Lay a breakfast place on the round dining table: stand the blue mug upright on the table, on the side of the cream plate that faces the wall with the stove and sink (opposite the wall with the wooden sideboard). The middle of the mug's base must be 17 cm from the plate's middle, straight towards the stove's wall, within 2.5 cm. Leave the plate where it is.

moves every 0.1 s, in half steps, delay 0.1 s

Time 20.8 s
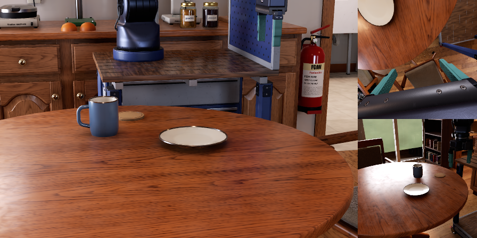C515 R563551651500600500480500598110e493428733

hold
R488502498
R466504493500500502500
R437510486
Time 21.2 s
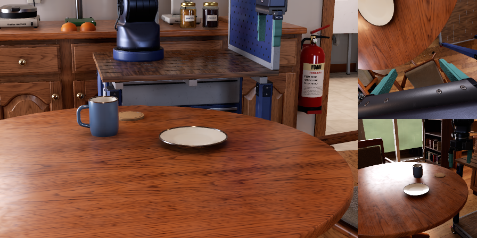C515 R562551651500600500480500598110e493428733

R409514479499500504500
R388516474499500506500
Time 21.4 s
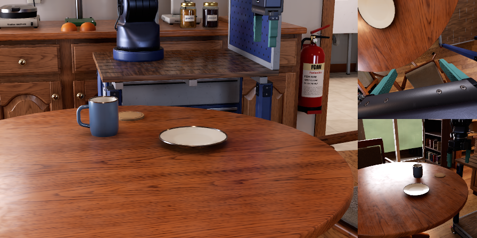C515 R558551650499600500480500598110e491427733

R373518470499500506500
R369518469499500506500
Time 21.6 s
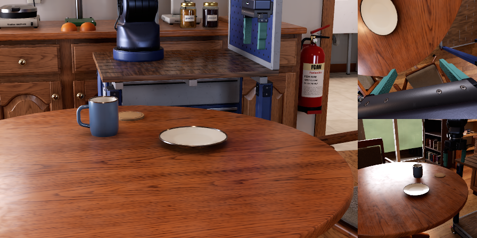C515 R549553648498600500480500598110e488426732

R365520470499500506500
R367520471499500506500
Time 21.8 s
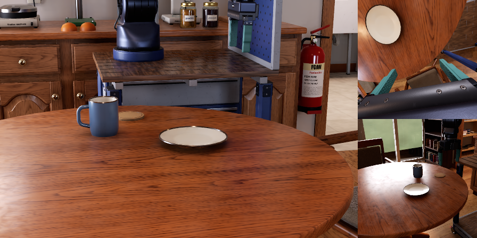C515 R539555645496600499480500598110e484426732

R367520471499500506500
R367520470499500506500
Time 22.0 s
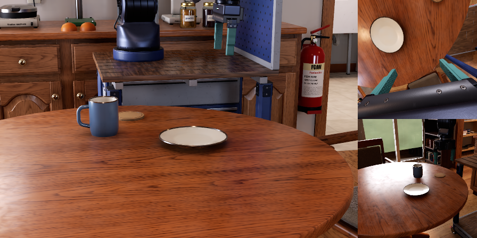C515 R527556642495600499480500598110e480425732

R367520470499500506500
R367520470499500506500
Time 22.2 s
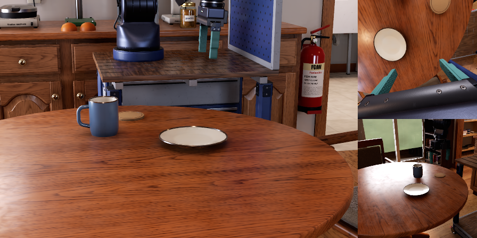C515 R516558640493600499480500598110e476425731

R367522471499500506500
R367522470497500507500
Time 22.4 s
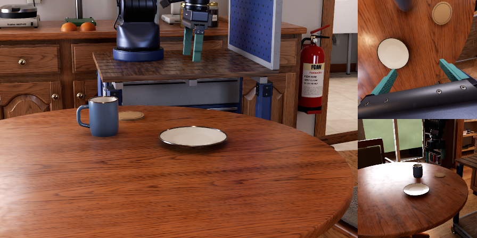C515 R505560637491600499480500598110e473425730

R367524470497500507500
R367526470499500506500
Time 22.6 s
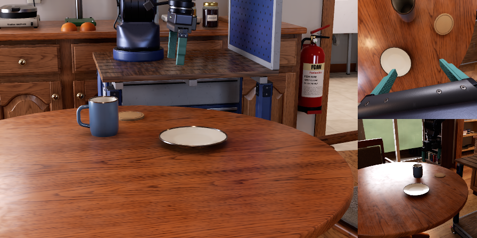C515 R494562634490599498480500598110e469426729

R369528471499500506500
R371532471499500506500
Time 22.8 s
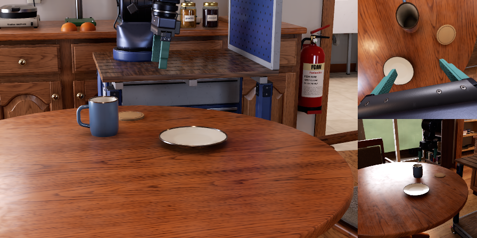C515 R483564632488599497480500598110e466426727

R374536472499500506500
R384540473499500506500
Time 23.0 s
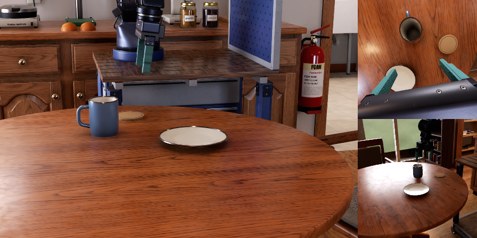C515 R472566629486599497480500598110e462428725

R401542478
R426542484499500504500e469524473
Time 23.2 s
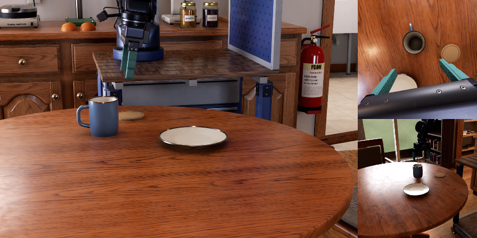C515 R462569627485599497480500598110e458430723

R452538490
R475528494
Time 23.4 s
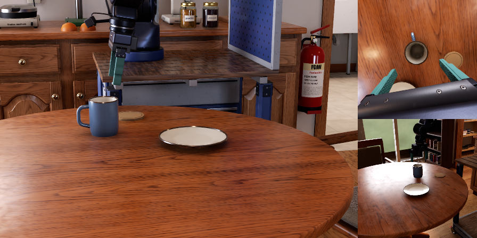C515 R454573625484599497480500598110e456432720

R489518498
R496506499
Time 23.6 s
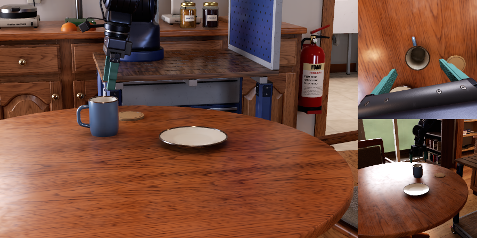C515 R452576624483598497480500598110e454434719

hold
hold
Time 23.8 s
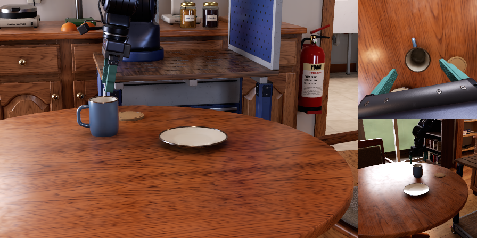C515 R451577624483598497480500598110e454434718

R492514499
R486532498
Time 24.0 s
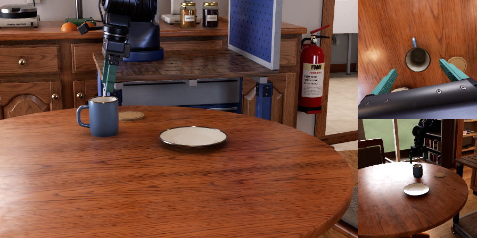C515 R451577624483598496480500598110e454434718

R480554499
R484564499
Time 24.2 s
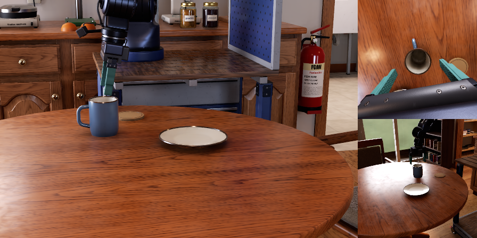C515 R450580624483598496480500598110e454435717

R490570500
R496568499
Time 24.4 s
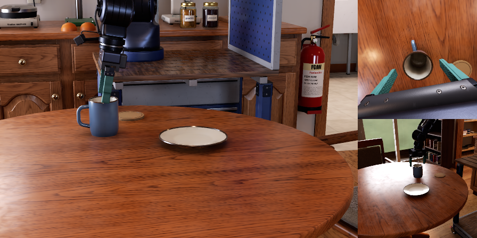C515 R448586624483598497480500598110e453438715

R498560500
R498546500500500500460
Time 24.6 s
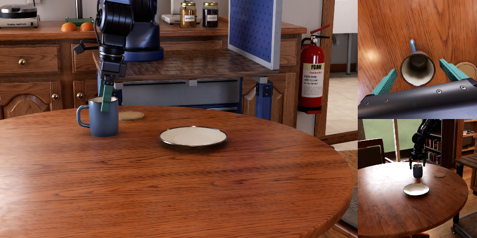C515 R448591624483598497480500598110e453441712

R498528500500500500460
R500514500500500500460
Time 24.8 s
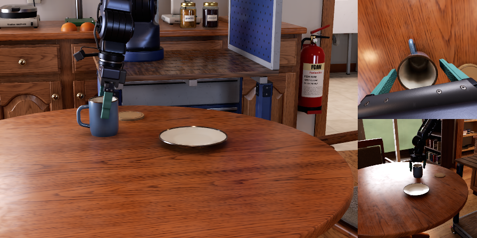C515 R448595624483598497480500598110e454443709

hold
R500502500500500500460
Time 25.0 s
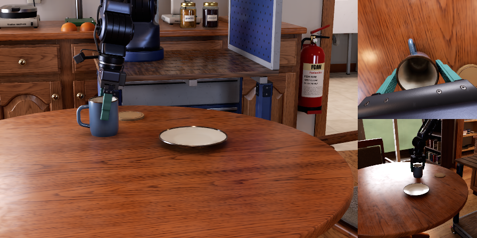C515 R448596624483598497480500598081e454444708

R500500500500500500460
R500500500500500500490
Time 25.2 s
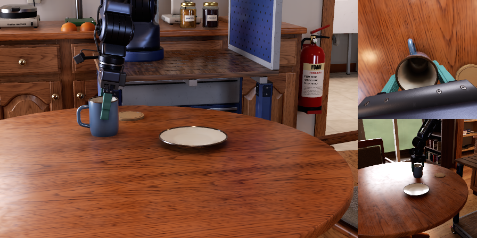C515 R448596624483598496480500598076e454444708

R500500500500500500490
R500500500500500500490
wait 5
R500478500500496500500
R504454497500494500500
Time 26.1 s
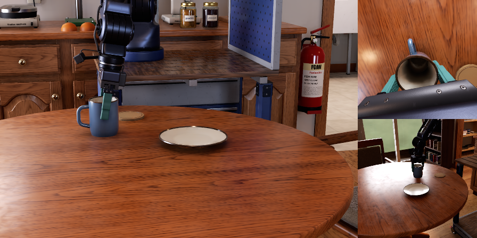C515 R448596624483598496480500598076e454444708

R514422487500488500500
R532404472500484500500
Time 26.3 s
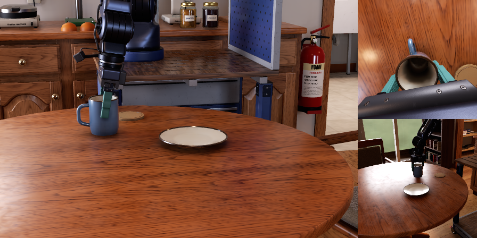C515 R448594624483598496478500598076e453443710

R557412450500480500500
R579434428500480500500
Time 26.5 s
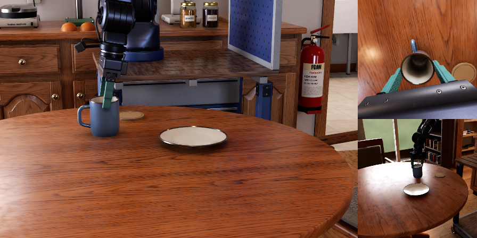C515 R450587622483598496475500597078e453439713

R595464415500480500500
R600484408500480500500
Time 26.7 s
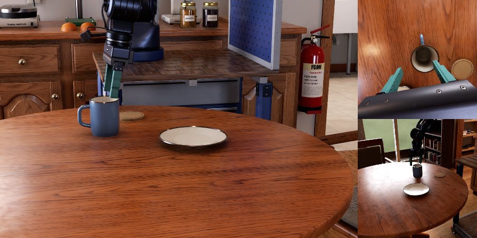C515 R456580617483598494469500595078e455439714

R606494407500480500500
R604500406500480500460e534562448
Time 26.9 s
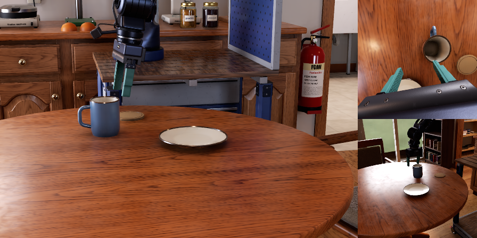C515 R464578610484598494463500593073e458442710

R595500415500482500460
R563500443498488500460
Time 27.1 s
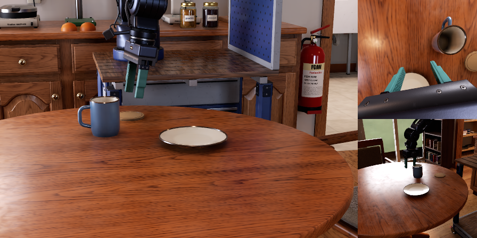C515 R473578602484598493458499591066e461447706

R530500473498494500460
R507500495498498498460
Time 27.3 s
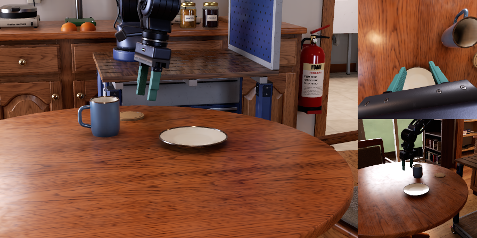C515 R480578596484598493454499589048e464452702

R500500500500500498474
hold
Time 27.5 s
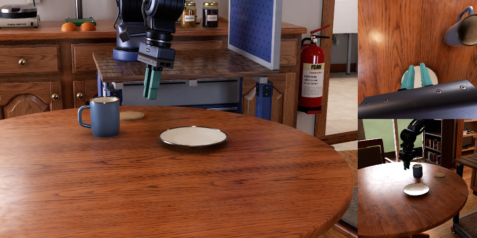C515 R481578595484598492453500588006e464452702

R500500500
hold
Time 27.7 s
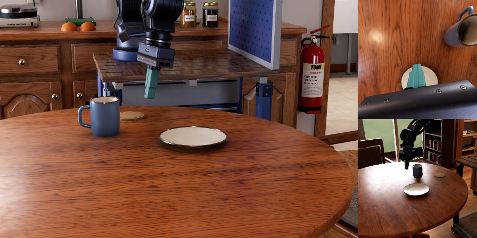C515 R481578595485599492453500588000e464452702

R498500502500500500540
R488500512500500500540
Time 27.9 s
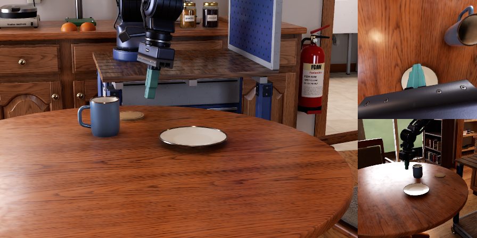C515 R481578595485599492453500588000e464452702

R472500527500500500540
R449500545500500500540
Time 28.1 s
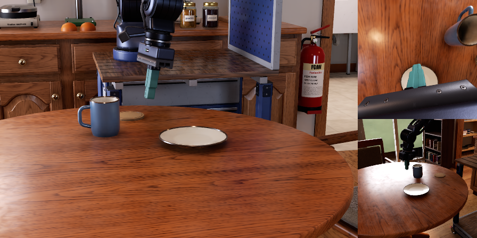C515 R481578595485599492453500588000e464452702

R433502560500500500540
R421500572500500500540
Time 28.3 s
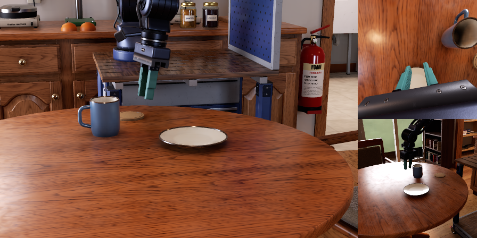C515 R477578598485599492453500588040e462450704

R412502580500500500540
R412500580500500500530
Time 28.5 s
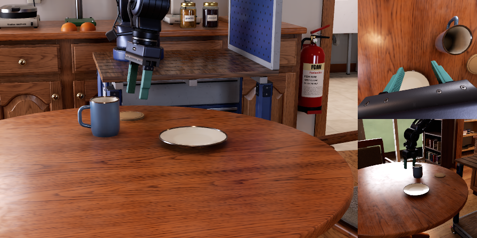C515 R471578604485599492453500588080e459445707

R414502577
R424502567
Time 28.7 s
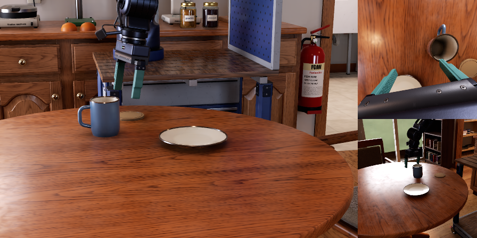C515 R463578611485599492453500588110e455441711

R433502558
R449502545
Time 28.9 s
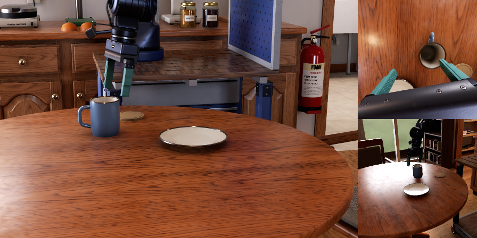C515 R456578617485598491453501588110e452438715

R463500533
R479500520
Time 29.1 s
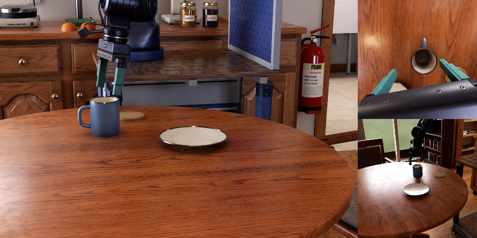C515 R451578621485598491453501588110e450435717

hold
hold
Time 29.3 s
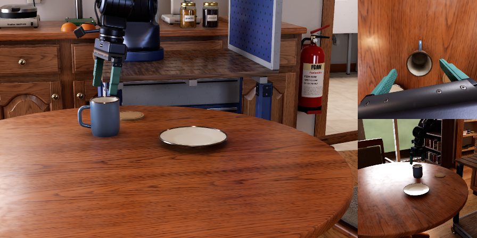C515 R449579623485599492453500588110e449434718

hold
R498518502
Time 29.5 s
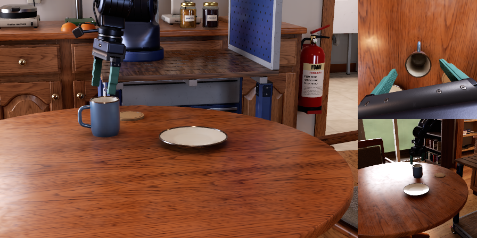C515 R448579623485599492453500588110e449434719

R494540503
R495564505
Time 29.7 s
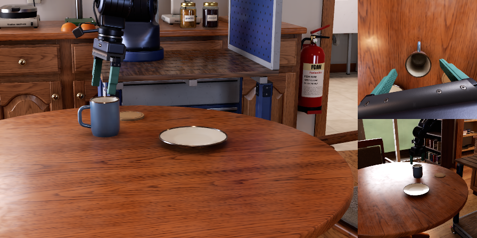C515 R448579623485599492453500588110e449434718

R494576503
R498580502500500502500
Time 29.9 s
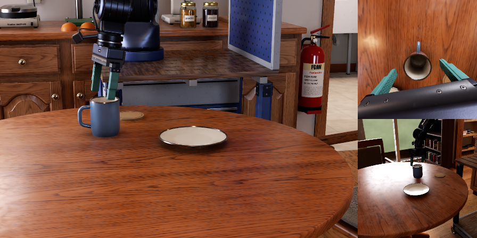C515 R448584624485599492453500588110e449437716

R498578500
R500566500
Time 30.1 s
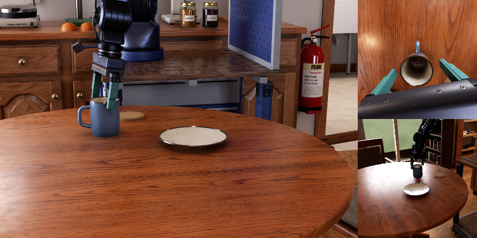C515 R448590624485599492453500588110e449440713

R500552500500500500460e498530474
R500530500500500500460
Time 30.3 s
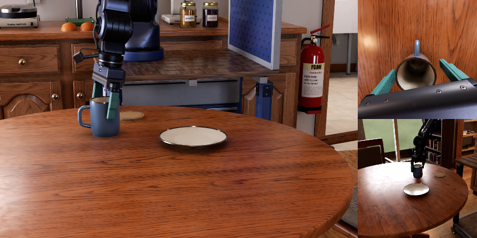C515 R448597624484598492453500588110e450443709

R500516500500500500460
hold
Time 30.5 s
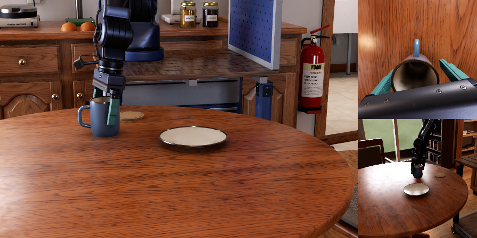C515 R447600624484598492453500588110e450445708

hold
R500500500500500500460
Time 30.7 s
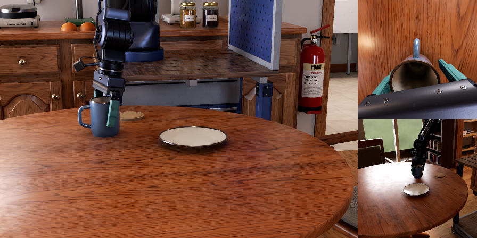C515 R448601624484598492453500588094e450446707

R500500500500500500490
R500500500500500500490
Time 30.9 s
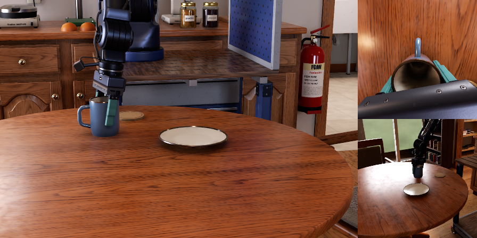C515 R448601624484598492453499588079e450446707

R500500500500500500490
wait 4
R500478500
R502454498500496500500
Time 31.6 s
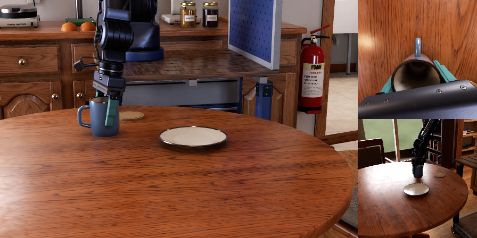C515 R448601624484598492453499588080e450446707

R514422486500494500500
R530406471500492500500
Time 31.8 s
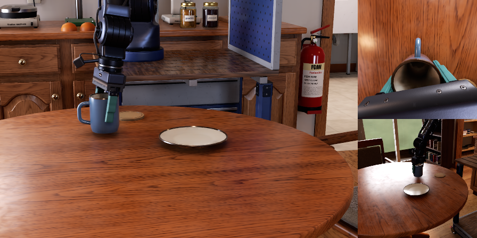C515 R448597624484598492453499588080e450444708

R556410448500490500500
R576432431500490500500
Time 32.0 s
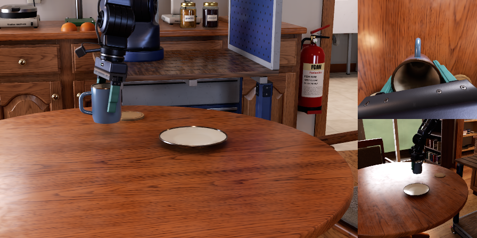C515 R450589621484598492451499587080e450441711

R593460413500490500500
R600480406500490500500
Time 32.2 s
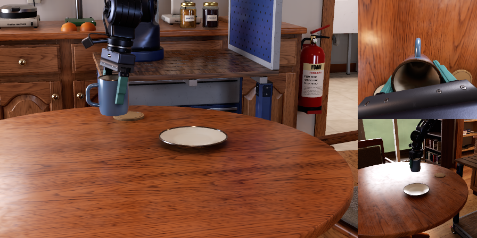C515 R457583615485598491448499585080e451440712

R602494404500490500500
R604496404498490500500
